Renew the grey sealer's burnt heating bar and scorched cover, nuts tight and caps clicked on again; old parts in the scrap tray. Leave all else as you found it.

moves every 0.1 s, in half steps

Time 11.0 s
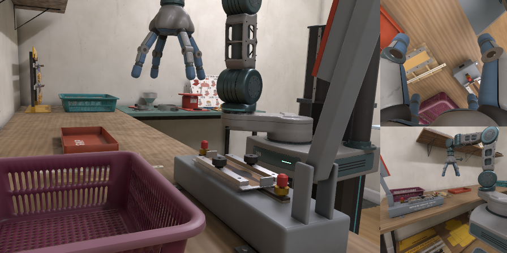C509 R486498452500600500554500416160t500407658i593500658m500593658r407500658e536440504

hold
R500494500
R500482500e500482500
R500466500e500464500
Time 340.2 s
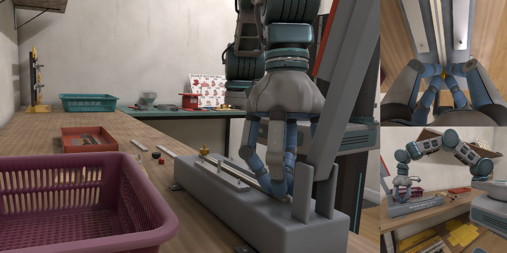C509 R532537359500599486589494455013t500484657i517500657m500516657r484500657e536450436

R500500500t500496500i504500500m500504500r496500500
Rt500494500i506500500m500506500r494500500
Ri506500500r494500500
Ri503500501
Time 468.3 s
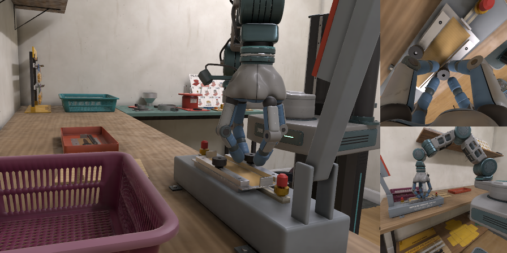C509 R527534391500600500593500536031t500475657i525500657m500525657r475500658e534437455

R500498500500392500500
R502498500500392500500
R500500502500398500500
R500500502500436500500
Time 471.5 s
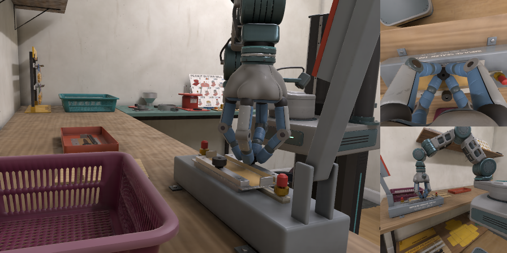C509 R527534391500600500444500417017t500481656i518500656m500518657r482500657e534436455

R500500502500608500500
R500500502500608498500
R500500502500610498500
R500500502500610500500
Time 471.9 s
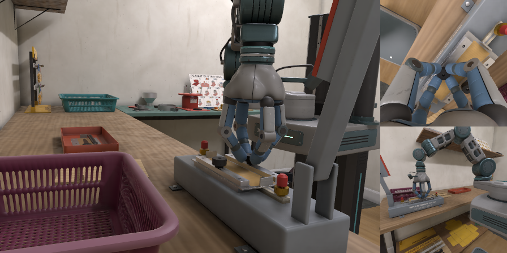C509 R527534391500600500401500485017t500481656i518500656m500518657r482500657e534436455

R500500500500608500500
R500500500500608500500e499502504
R500500500500610500500i485501492m501485492r518501491
R500500500500610500500
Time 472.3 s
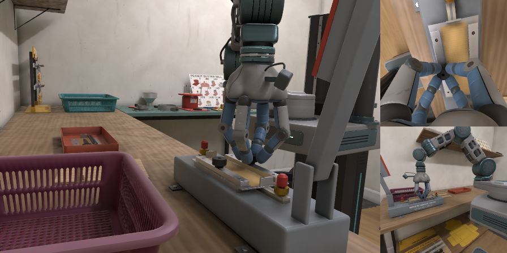C509 R527534391500600500421500561017t500481656i518500656m500518657r482500657e534436455

R500500500500608500500
R500500500500608502500i485501492m501485492r518501490
R500500500500602502500
R500500500500564500500
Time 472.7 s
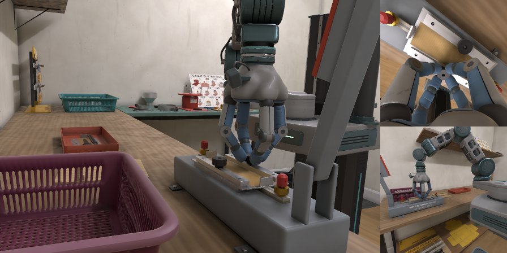C509 R527534391500600500484500599017t500481656i518500656m500518657r482500657e534435454

R500500500500524500500
Rt500508497i488501494m501488494r516501492
Rt500506497i490501495m501491495r513501493
R500500500500498500500t500504498i493501496m501493496r510501495
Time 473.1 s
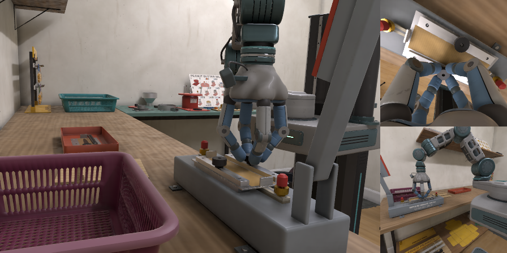C509 R527534391500600500489500599018t500481656i519500656m500518657r482500657e534435454

R500500500500496500500t500502499i497500499m500497499r503500499
R500500500500490500500t500499500i501500500m500501500r499500500
R500500500500478500500t500497500i503500500m500503500r497500500
R500500500500464500500t500496500i504500500m500503500r497500500
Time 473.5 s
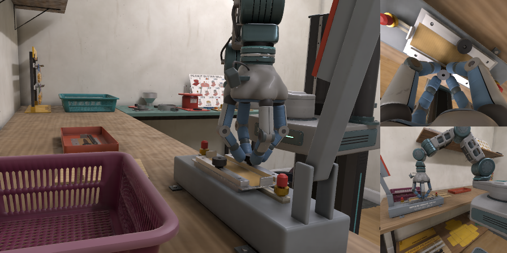C509 R527534391500600500477500597023t500479657i521500657m500521657r479500657e534435454

R500500500500434500500e499506506
R500500500500406500500t500499500m500503500r497500500
R500500502500394500500
R500500500500392500500t500499500i501500500m500502500r498500500
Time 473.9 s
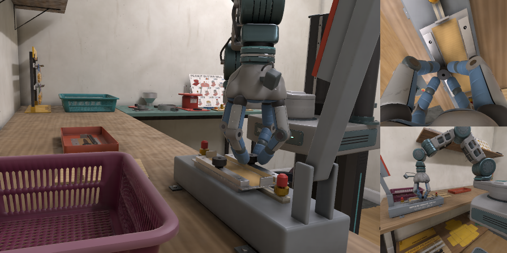C509 R527534391500600500420500560028t500477657i523500657m500524657r476500657e534436455

R500500500500392500500i502500500m500502500
R500500500500392500500t500498500r499500500
R500500500500392500500t500499501i501500501
R500500500500392500500e499506504
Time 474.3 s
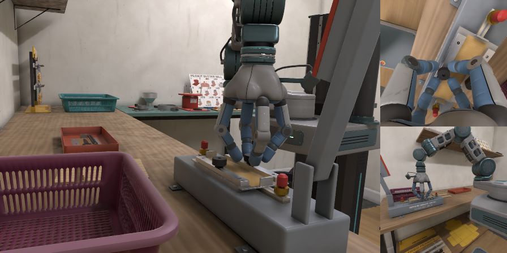C509 R527534391500600500401500484031t500475657i525500657m500525657r475500657e534435455

R500500500500392500500
R500500500500392500500
R500500500500392500500
R500500500500392500500
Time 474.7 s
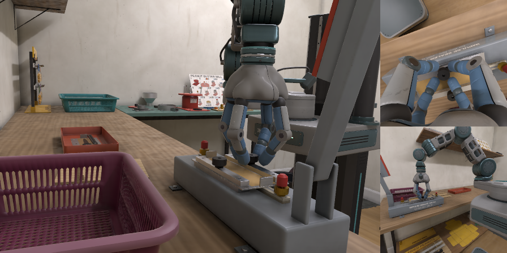C509 R527534391500600500444500417031t500475658i525500658m500525657r475500657e534436455

R500498500500392500500
R500500500502392500500
R500500500502392500500
R500500500500392500500e499508506
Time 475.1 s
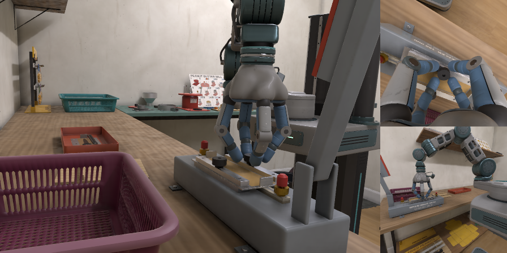C509 R527534391500600500521500402031t500475658i525500658m500525657r475500657e534436455

R500500500500392500500
R500500502500392500500
R500500498500392500500
R500500500500392500500
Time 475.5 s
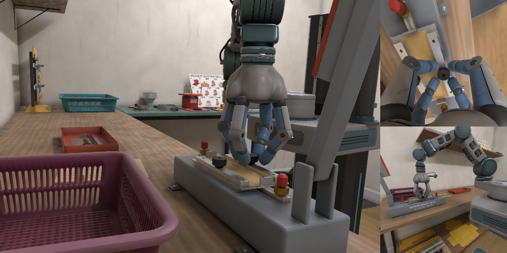C509 R527534391500600500585500448031t500475658i525500658m500525657r475500657e534437455

R500500502500392500500
R500500500500392500500
R500500500498392500500
R500498500498392500500
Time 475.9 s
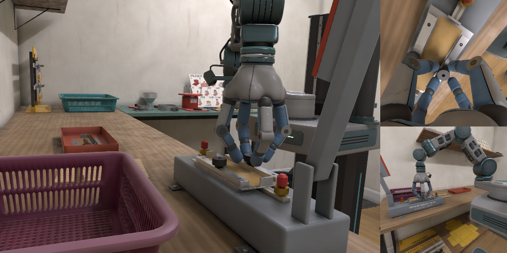C509 R527534391500600500599500516031t500475658i525500658m500525657r475500657e534437455

R500498500500392500500e500506502
R500500500500392502500
R500500500500392500500
R500500500500398500500
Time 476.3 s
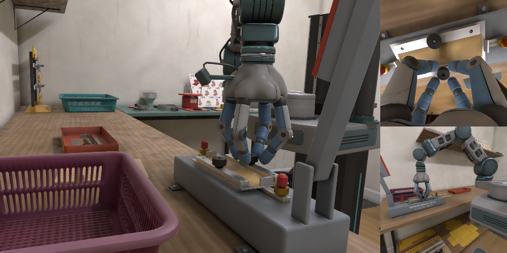C509 R527534391500600500548500587031t500475658i525500658m500525657r475500657e534437455

R500502500500436500500
hold
R500500502500498500500
R500500500500500500500
hold
Rt500505500i494500500m500496500r504500500
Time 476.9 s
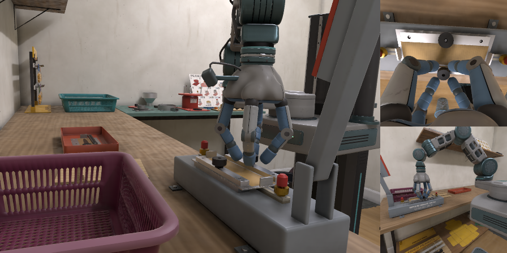C509 R527534391500600500531500595031t500475658i525500658m500525657r475500657e534437455

hold
R500500500500502500500t500505500i494500500r504500501
R500500500500506500500t500505500m500496501r505500501
R500500500500508500500t500500499i499500500m500496501r505500500
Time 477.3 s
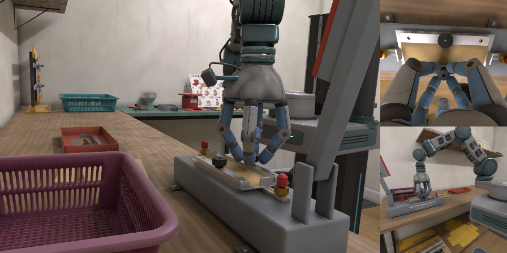C509 R527534391500600500533500594023t500480658i521500658m500521657r479500658e534437455

R500500502500516500500t500502499i497500499m500499500r502500499
R500500502500528500500t500506497i490500495m500493496r508500495
R500500500500560500500t500510496i485500493m500489494r513500493
R500500500500592500500t500510496i485500493m500488494r514500493
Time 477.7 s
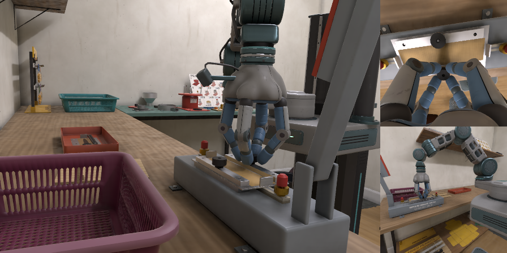C509 R527534391500600500556500583019t500481657i519500658m500519657r481500657e534437455

R500498500500606500500t500510495i484500492m500487493r515500492e500504502
R500498500500608500500t500511495i483500492m500486493r517500492
R500498500500610500500t500512494i481500490m500484491r518500490
R500498500500610500500r518500491
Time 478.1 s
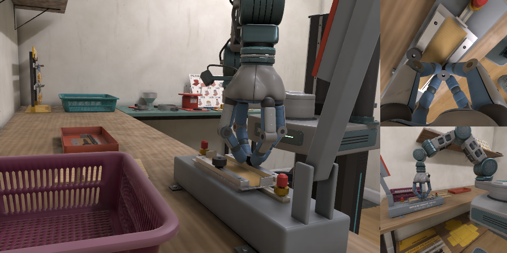C509 R527534391500600500598500518018t500482657i518500658m500519657r481500657e534437455

R500498500500610500500
R500498500500608500500
R500498500500608500500
R500498500500610500500e500502502
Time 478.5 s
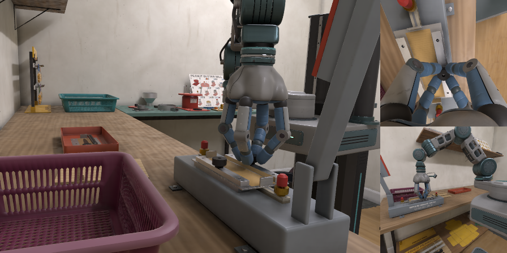C509 R527534391500600500580500441018t500482657i518500658m500519657r481500657e534436455

R500498500500610500500
R500498500500608500500
R500498500500608500500
R500498500500610500500
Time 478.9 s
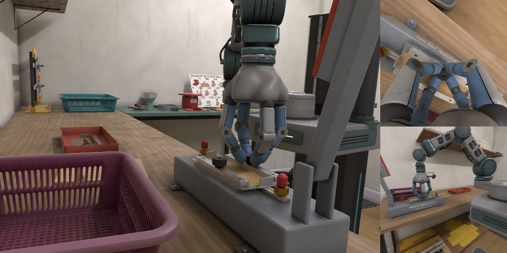C509 R527534391500600500512500401018t500482657i518500658m500519656r481500657e534436455

R500498500498610500500
R500498502498608500500e499502506
R500498502500608500500
R500498500500610500500
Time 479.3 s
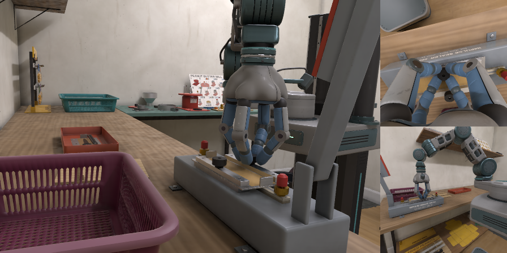C509 R527534391500600500436500423018t500482657i518500658m500519656r481500657e534437455

R500500500500610500500
R500498502500610500500
R500498502500608500500
R500498502500608500500
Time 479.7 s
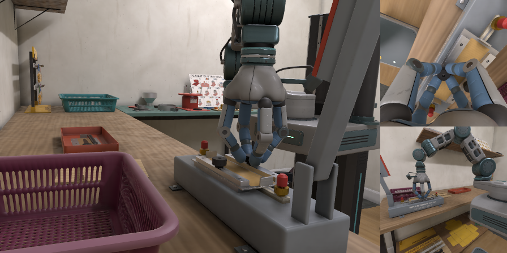C509 R527534391500600500400500494018t500482657i518500658m500519656r481500657e534436454

R500498502500610500500e499502504
R500500502500610500500
R500498502500608500500
R500498500500608500500
